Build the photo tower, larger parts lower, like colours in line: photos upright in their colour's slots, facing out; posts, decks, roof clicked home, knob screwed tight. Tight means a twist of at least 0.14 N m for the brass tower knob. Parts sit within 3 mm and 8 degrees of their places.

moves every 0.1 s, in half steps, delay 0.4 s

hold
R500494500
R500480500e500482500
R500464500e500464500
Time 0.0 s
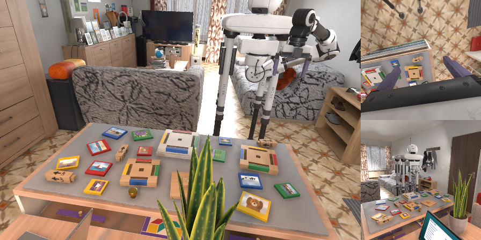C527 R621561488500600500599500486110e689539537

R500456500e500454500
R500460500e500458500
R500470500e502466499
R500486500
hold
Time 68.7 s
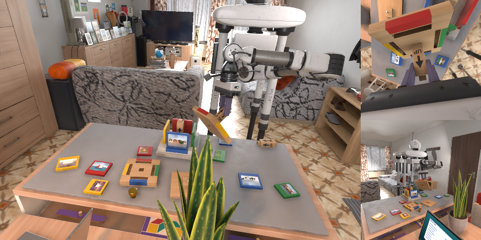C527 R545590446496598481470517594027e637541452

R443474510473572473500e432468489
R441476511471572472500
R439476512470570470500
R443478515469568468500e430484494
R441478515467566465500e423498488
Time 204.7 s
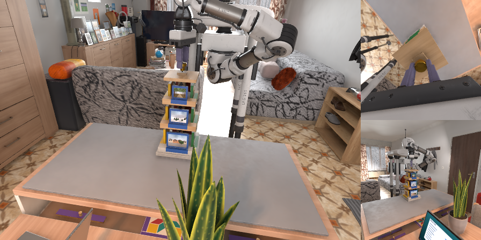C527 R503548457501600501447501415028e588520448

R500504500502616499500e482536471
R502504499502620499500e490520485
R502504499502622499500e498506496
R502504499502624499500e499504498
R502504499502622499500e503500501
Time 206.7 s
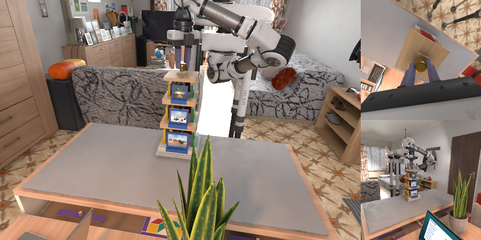C527 R504548457501600500590499544028e584528441

R498504501502622499500e503498501
R499504503502622499500e497508493
R501504502502622499500e492516488
R500504500502614499500e484534477
R500504500502574499500
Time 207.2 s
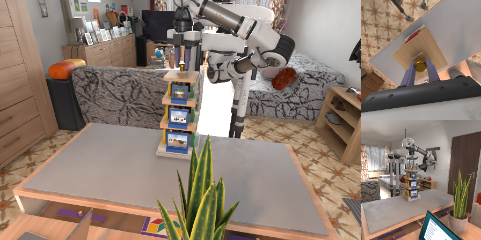C527 R503548457500600500581500441028e584528441

R500504500502530499500
hold
R500504500500502500500
hold
R500506500502500499510
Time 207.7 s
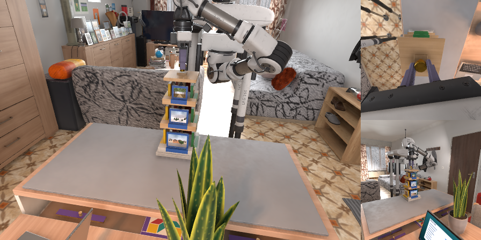C527 R503548457501600501507501400028e581533438

R500506500502500499509
hold
hold
hold
hold
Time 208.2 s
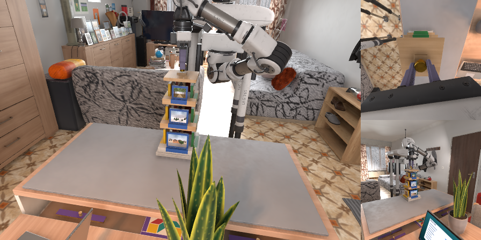C527 R503548457501600501506501400028e580533437

R501498502500492500500
R500498500500450500500e523466524
R500500500498404501500
R502500499498380501500e544424563
R503498501500376500500e532440553
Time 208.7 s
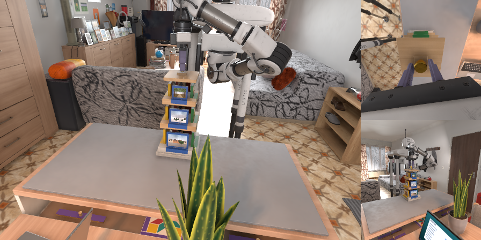C527 R503549457501600501507501400037e580534437

R502498499500376500500e517462534
R499500498500376500500e505488511
R499502498500376500500e503494505
R500502500500376500500e501500502
R503500501499376498500e499504498
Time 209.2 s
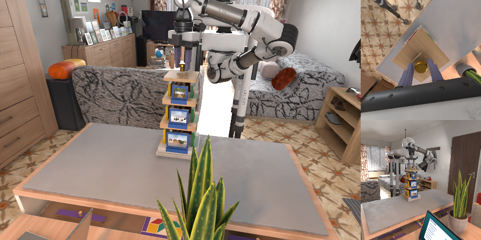C527 R503549457501600501582500443037e588520448

R503500501499376498500e500502500
R500500500498374501500e500500500
R500500500498374501500e502500499
R500500500500376500500e501498502
R500500500500376500500e500500500
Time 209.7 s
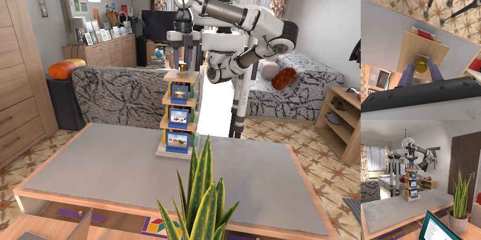C527 R504549457501600501587499549037e589518450

R500500500500374500500e500500500
R501500502499374498500e501498502
R501500502499376498500e500502500
R500500500497376499500e500500500
R497500499498376501500e500498500
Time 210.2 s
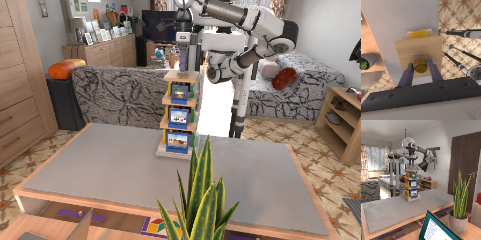C527 R503549457501600501493499600037e590518450

R498500501500374500500e499502498
R500500500500374500500e497508493
R500500500499384498463e501498502
R500500500500426500500
R501500502500470500500
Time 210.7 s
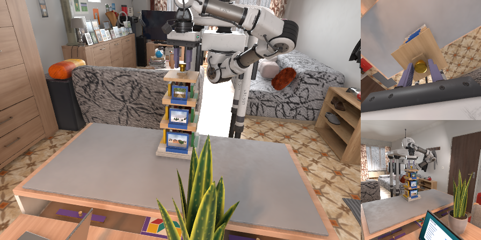C527 R503549457500600501407500537037e590518450

hold
hold
hold
R500500500500508500500
R500500500500550500500e486534467
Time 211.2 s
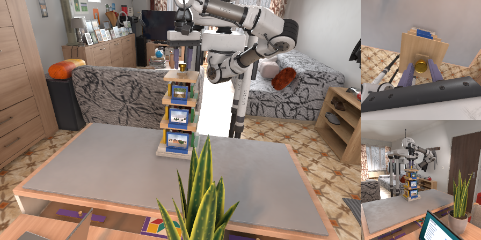C527 R504549457501600501404501471033e590517451

R499500498500596500500
R499502498501620502500
R500502500501624502500e475546463
R500502500501624502500e494512492
R500502500501624502500e503502501
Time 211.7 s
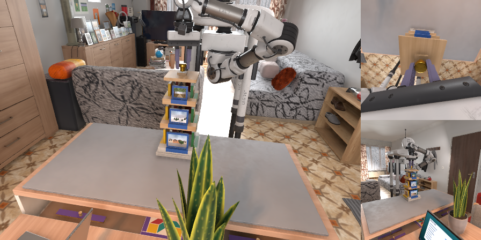C527 R504549457501600501400501494028e589519449

R500502500503624501500e503502501
R499502498503626501500e504498503
R497502499503626501500e500502500
R498502501503624501500e499502498
R498502501503624501500e497508495
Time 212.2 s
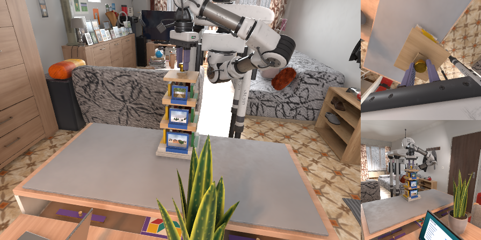C527 R504549457501600500451500587028e584528441

R500502500504626498500e499502498
R500502500502626499500e501498502
R498502501502624499500e500498500
R498502501502624499500e496498500
R498502501502626499500e495502498
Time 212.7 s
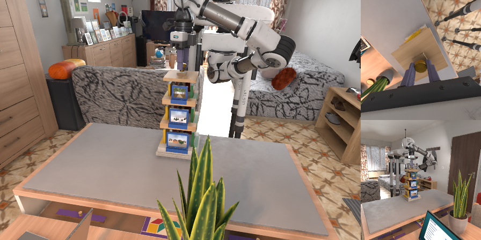C527 R503549457500600500557500582028e584529441

R500502500502626499500e497500499
R500502500501626497500e498496501
R501502502501624497500e497498499
R501502502500624500500e496500500
R500502500500626500500e485522483
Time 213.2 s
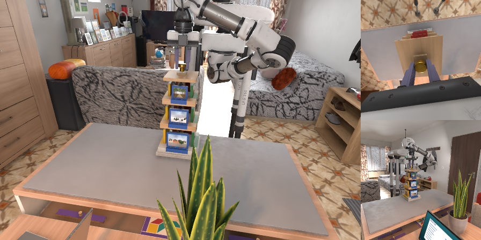C527 R503549457500600501599500484028e584529441

R498502501500618500500e473538471
R498502501500576500500
hold
hold
hold
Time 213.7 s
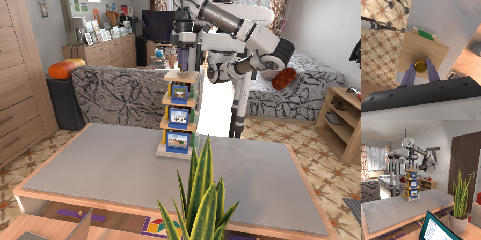C527 R503549457500600501528501404028e583531440

R500502500500500500510
R500502500500500500509
hold
hold
R500500500500490500500
R500498500500450500500e524462526
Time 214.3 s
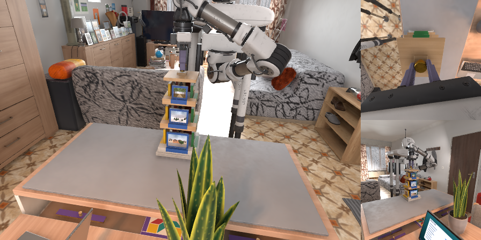C527 R503549457501600501506501400028e580535436

R500498500499404498500
R502498499497380499500e544422563
R502500499498376501500
R501500497500376500500e519464535
R500500500500376500500e505488511
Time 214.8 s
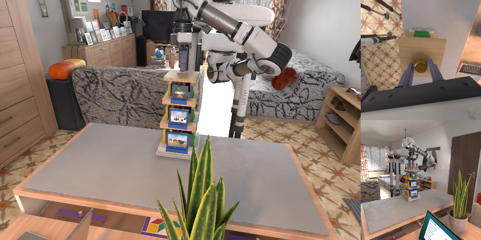C527 R503549457501600501520501402037e582532438

R500502500500376500500e500500500
R500500500500376500500e504496505
R502500499500376500500e501500502
R502500499497374499500e498504496
R500500500497374499500e500500500
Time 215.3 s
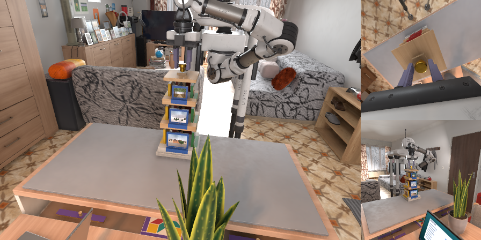C527 R503549457501600501596499473037e589519449

R500500500500376500500e500500500
R501500502500376500500e501502497
R501500502500374500500e501500502
R500500500498374501500e501498502
R500500500498376501500e500502500
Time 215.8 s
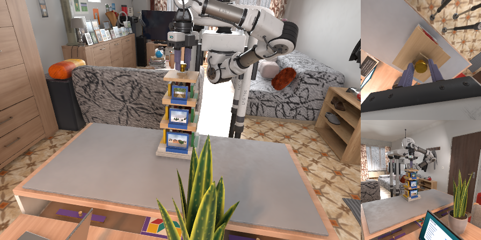C527 R503549457501600500566499575037e589518450

R500500500500376500500e500498500
R500500500500374500500e498500501
R500500500499374498500e498498501
R501500502499376498500e498498501
R498500501500376500500e499500498
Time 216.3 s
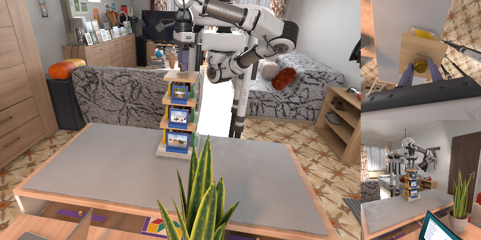C527 R503549457500600501461500592037e590518450

R498500501498384501463e498502496
R500500500500424500500
Re500500500
hold
hold
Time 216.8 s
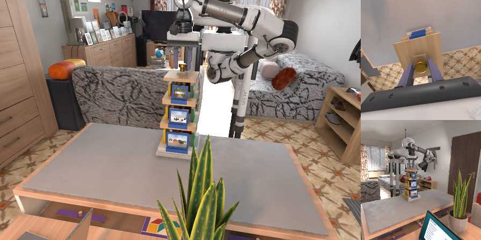C527 R503549457501600501400501504037e590518450

R500500500500500500500
R500500500500508500500
R500500500500550500500
R500500500500596500500e470560448
R499500498500620500500e465564446
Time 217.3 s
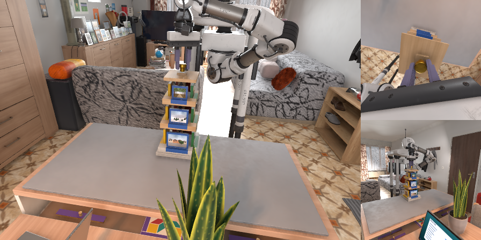C527 R503549457500600501404501471028e589518450

R499500498500624500500e482534471
R500500500501624502500e493512490
R500500500501624502500e502502499
R500500500503624501500e502496504
R500500500502624499500e501498502
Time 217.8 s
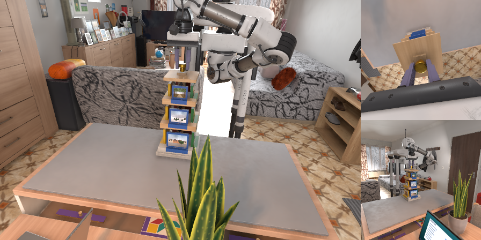C527 R504549457501600501404501527028e585528442

R500500500501626502500e500502500
R498500501503626501500e498506496
R497500499503624501500e499502498
R498500501502624499500e501498502
R500500500502626499500e500500500
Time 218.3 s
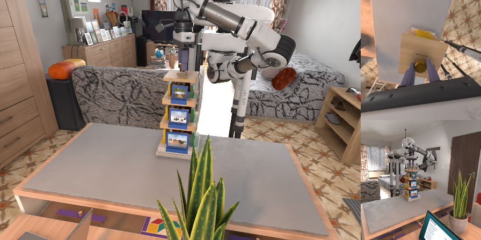C527 R504549457501600500482500598028e584528441

R500500500502626499500e499502498
R498502501502626499500e496502497
R498502501502624499500e498498501
R498502501502624499500e498498501
R500502500502626499500e500498500
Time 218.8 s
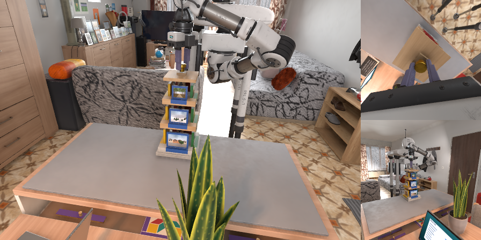C527 R503549457500600500581500559028e584529441

R500502500500626500500e499500498
R498502501500624500500e496502497
R499502503500624500500e483522484
R498502501500618500500e482524482
R500502500500576500500
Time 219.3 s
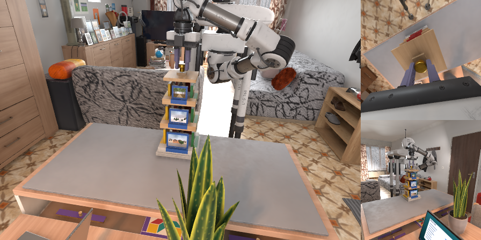C527 R503549457500600501588500452028e584529441

R500502500500530500500
hold
hold
R500502500500498500510
R500502500500498500509
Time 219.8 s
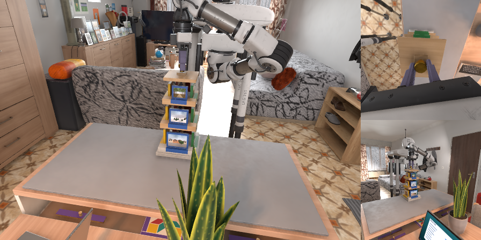C527 R503549457501600501508501400028e581533438

hold
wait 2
R500500500
R500498500500492500500
R500498500500450500500e524464526
R500500500500404500500
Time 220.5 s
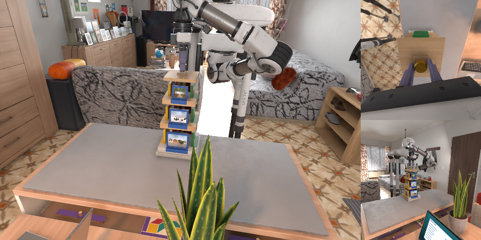C527 R503549457501600501506501400037e581533438

R502500499499380498500e542422564
R502500499500376500500e531440554
R502498499498376501500e516472528
R500500500498376501500e503496505
R500500500500376500500e500500500
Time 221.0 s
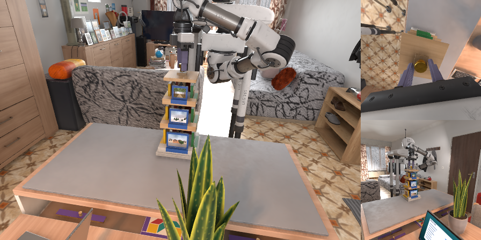C527 R503549457501600501540501408037e585527442

R500500500500376500500e500500500
R502500499500376500500e502496504
R502500499500374500500e501500502
R500500500500374500500e500500500
R500500500499376498500e500500500
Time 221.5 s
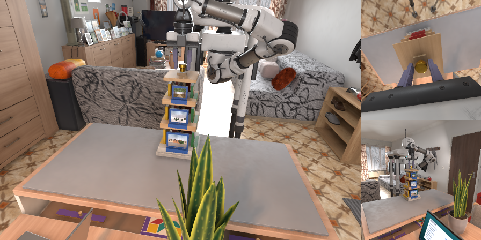C527 R503549457501600501600499495037e589519450

R500500500499376498500e499502498
R501500502498374501500e501500502
R501500502498374501500e503500501
R501500502500376500500e498502496
R500500500500376500500e497500499
